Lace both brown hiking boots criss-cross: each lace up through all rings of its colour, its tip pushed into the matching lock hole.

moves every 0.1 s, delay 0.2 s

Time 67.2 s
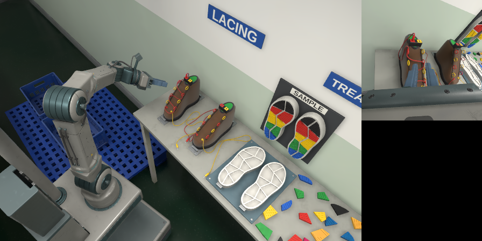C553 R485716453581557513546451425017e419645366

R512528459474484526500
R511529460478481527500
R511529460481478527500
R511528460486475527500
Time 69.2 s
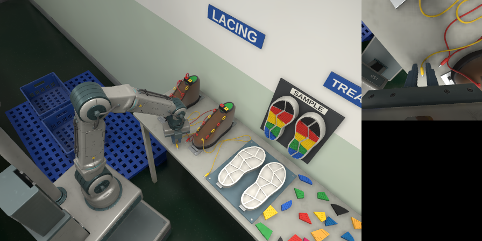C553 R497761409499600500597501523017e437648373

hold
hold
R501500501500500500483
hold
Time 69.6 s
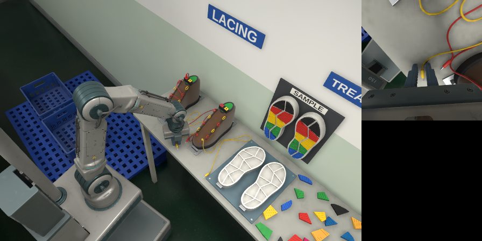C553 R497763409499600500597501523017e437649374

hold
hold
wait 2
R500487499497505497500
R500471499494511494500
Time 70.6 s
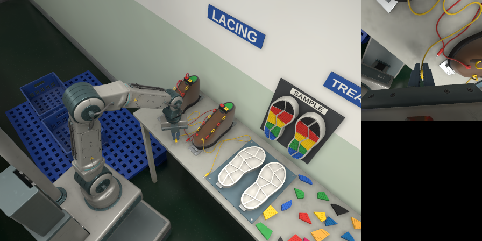C553 R497745410509598482599490498007e430647370

R488436504497512487500
R486437506504507488500
R484437508509504488500
R483439510511502489500
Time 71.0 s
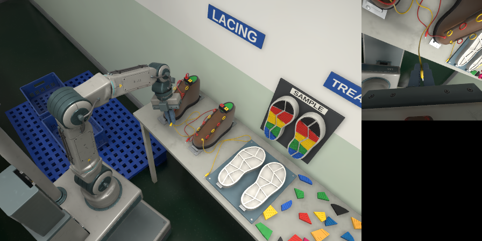C553 R492718412523593473593471479007e421645361

R482440512512501489500
R480441514513501489500
R479441515514501489500
R478442516514501490500
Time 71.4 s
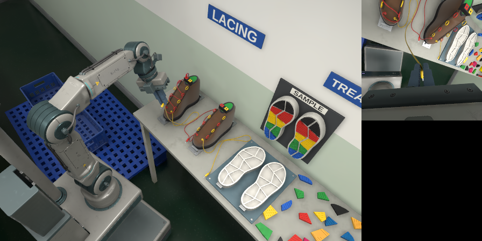C553 R484691417539591489587460471007e413645349

R478443517514501490500
R477443517514501490500
R477443518514501491500
R477443518515500491500
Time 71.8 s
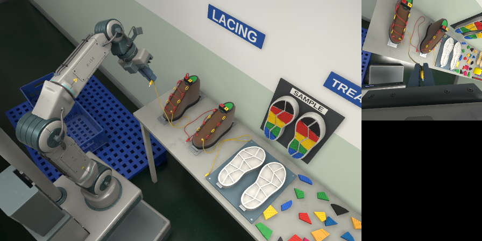C553 R474666425553585506579454460007e410646344

R477443518516500492500
R477443517516501492500
R478443518515501492500
R478443519515500492500
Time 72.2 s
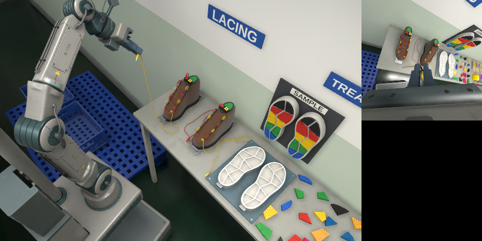C553 R464642432563574524573455449007e409646345

R477443519516500492500
R477443519517500493500
R477442519517499493500
R479444520516499493500
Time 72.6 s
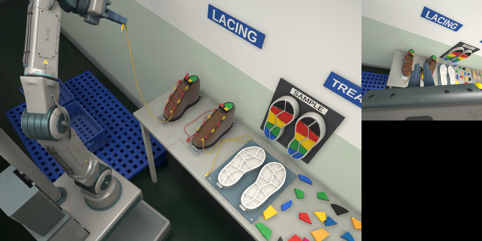C553 R454617440570559539568460439007e412645354

R483452521514499494500
R489464526511498495500
R496483538507496496500
R502499552504493495500
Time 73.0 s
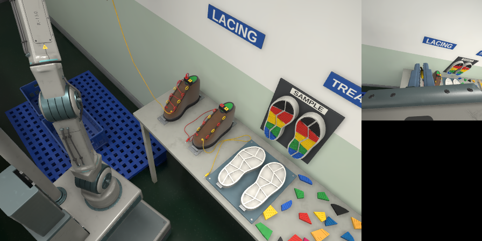C553 R447597449574544551566467433007e415646375

R506507561502491493500
R508510563502490493500
R507515563502490493500
R507520558501491493500
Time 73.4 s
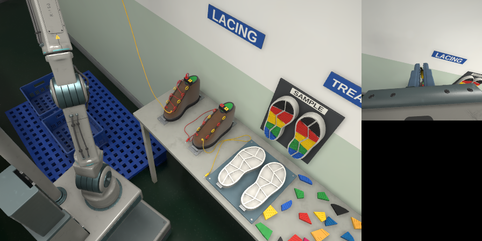C553 R449599472570536561571465439007e417650387

R507532540495493494500
R507546523488495494500
R507557506482495494500
R507563496479495495500
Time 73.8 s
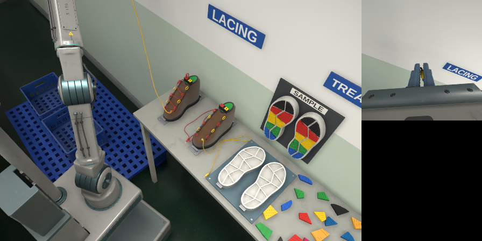C553 R452612490567534566573454449007e421649384

R507565492478495495500
R507565491478494496500
R508565491478493496500
R508564490478493497500
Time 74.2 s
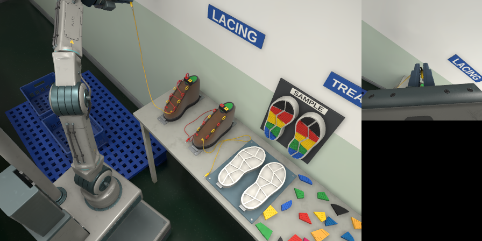C553 R455639488565549558572437472007e420646372

R508564490478493497500
R508563490478492497500
R508563489479491497500
R508563489479490498500
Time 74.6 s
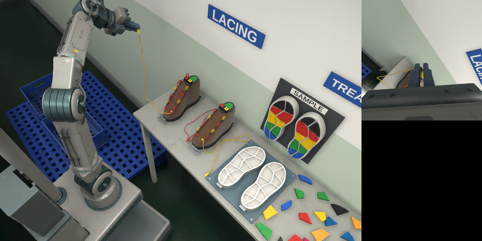C553 R459666483561563548571429502007e418645368

R508563489479490499500
R508563489479490499500
R508562489479489499500
R508563490480489500500
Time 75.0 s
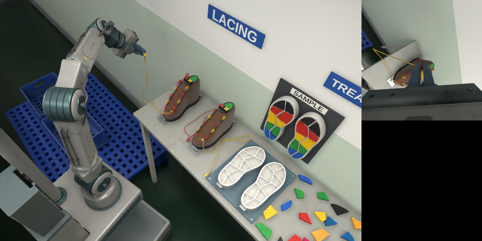C553 R462694478556575535566434534007e420646369

R509563490482487500500
R509562489484485500500
R510560488489483500500
R513558487494482500500
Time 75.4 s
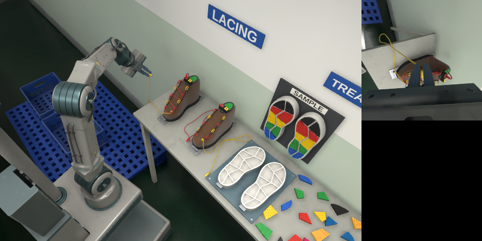C553 R465721474551583524557447563007e424647375

R517546485501485499500
R520533483506489499500
R520522483507493499500
R519515485505496499500
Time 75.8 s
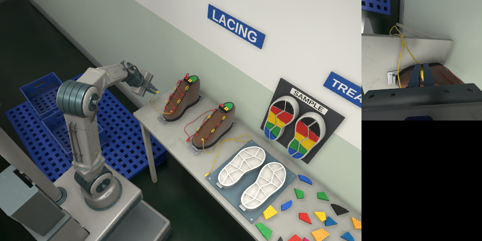C553 R472741467546582534541447574007e426647373

R512507492
hold
R501500500500500500500
R500500500
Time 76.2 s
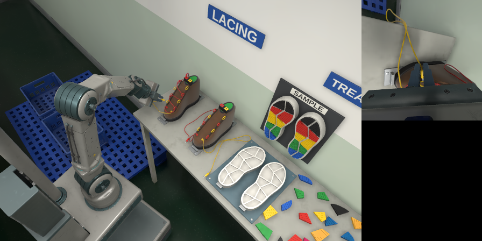C553 R477745463545580539538443573007e426646372

hold
hold
hold
hold
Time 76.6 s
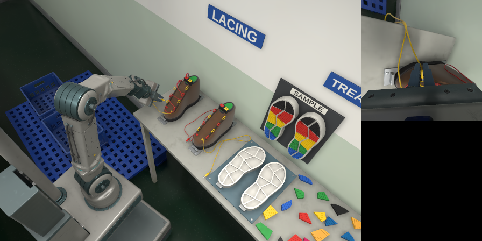C553 R477745463545580540538443573007e426646372

R502499499501502501500
R503499498502504502500
R504500498
R505500497
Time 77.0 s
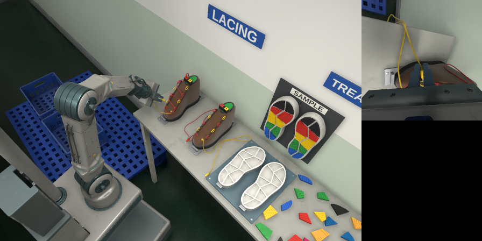C553 R478745463545580540540442571007e426646371

R505499497
R505498497
R505499497
R505499497
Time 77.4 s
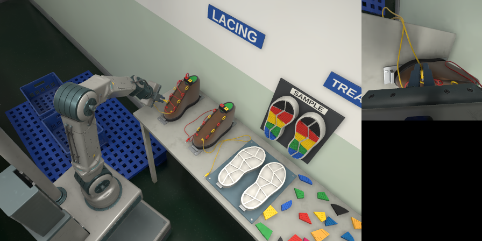C553 R480744462545580539541442571007e426646371

R504499496
R504500496
R505500497
R505500498
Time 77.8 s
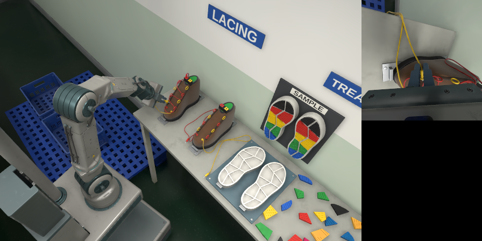C553 R482744460545580540541442571007e426646370

hold
hold
hold
hold
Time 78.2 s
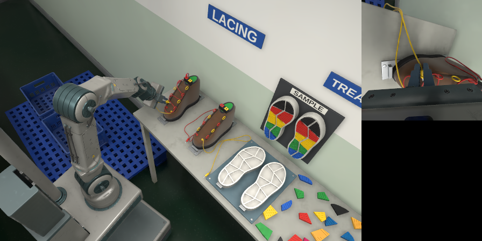C553 R483744459545580540541442571007e426646370

hold
R500500499500500500513
hold
R500500500
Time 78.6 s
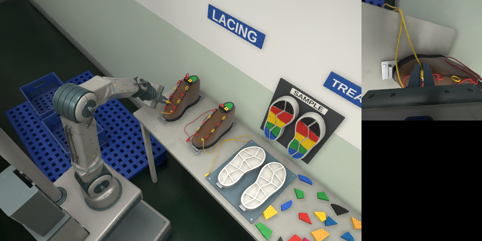C553 R483744459545580539541442571015e426646370

hold
R499498499
R497491495
R498486491501504500500
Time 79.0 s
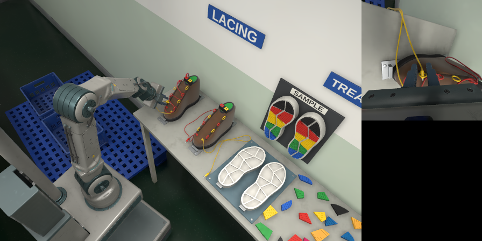C553 R483744459545580539541442571020e425646370

R508488486503517501500
R517495486505527502496
R516504494504520502500
R509509502502509501500
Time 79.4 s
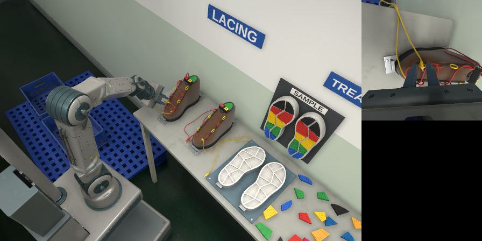C553 R486740454552579532556440558016e423645367

R505509503502505502500
R502505502503506503497
R500503501
R500503502501501501487
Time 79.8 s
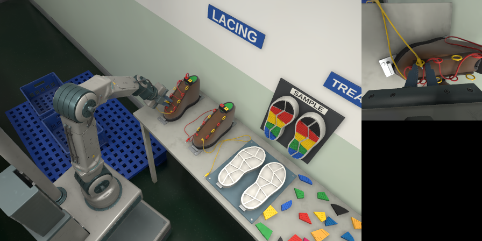C553 R488742454553580529564440548013e426646370

hold
hold
hold
hold
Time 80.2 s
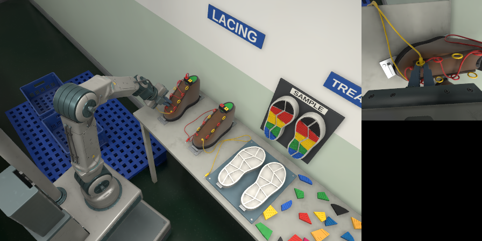C553 R488743454553580529565440547007e426646370

hold
hold
hold
R505500495
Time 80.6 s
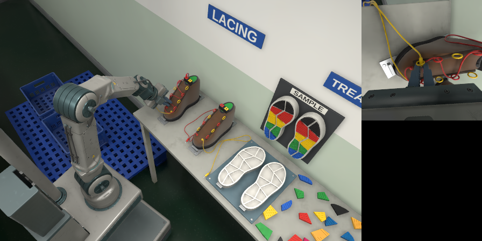C553 R488743454553580529565440547007e426646370

R508496488500501501500
R502490483502509507500
R489485484505518513500
R479490482507525517500
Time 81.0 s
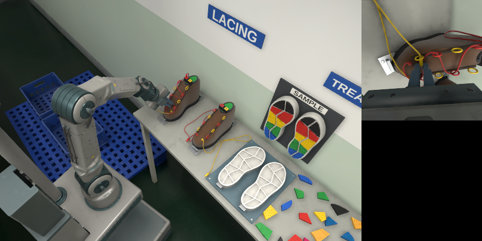C553 R490741450551582528570442542007e424646367

R474498478508529520500
R473509476507532521500
R473516476506534522500
R474520477503535522500
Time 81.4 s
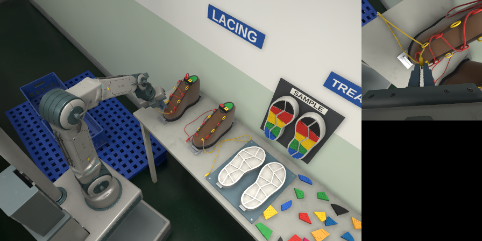C553 R479739442537591519592462502007e418645362

R474521477501535521500
R476525480499536519500
R480527482497535518500
R487527487496530515500
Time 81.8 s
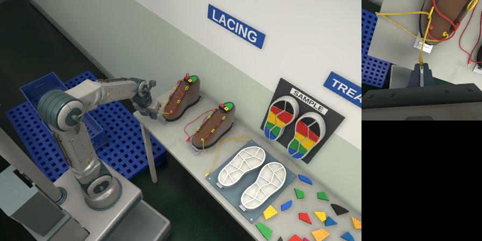C553 R468749432515599508587491452007e419645363

R493525493495523511500
R503520503497513505500
R511513510499504502500e523505514
R509506508500500500500
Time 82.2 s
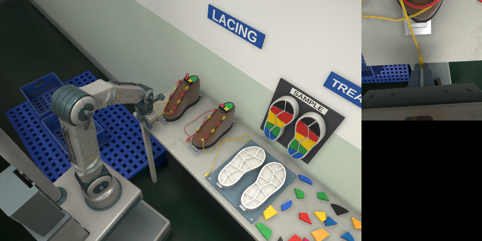C553 R465759430500600500566500425007e428646369

R504502503500500500510
R500499501500500499508
hold
hold
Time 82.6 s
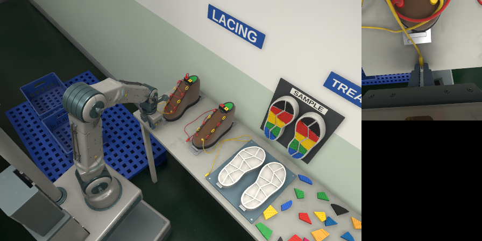C553 R467761432500600500566500425017e432647371

R501500501
R510501509
R518502516
R514504513
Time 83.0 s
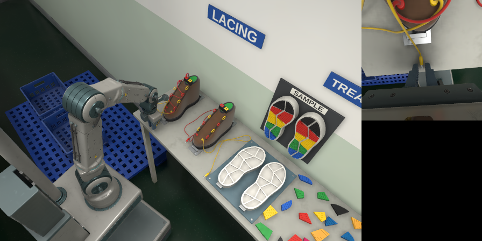C553 R469761433500600500566500425015e433648373

R505505505
R500504500
hold
hold
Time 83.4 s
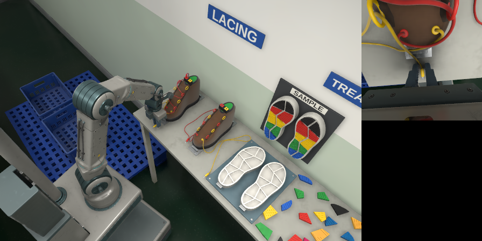C553 R473763436500600500566500425015e437649376

hold
hold
hold
R501500501
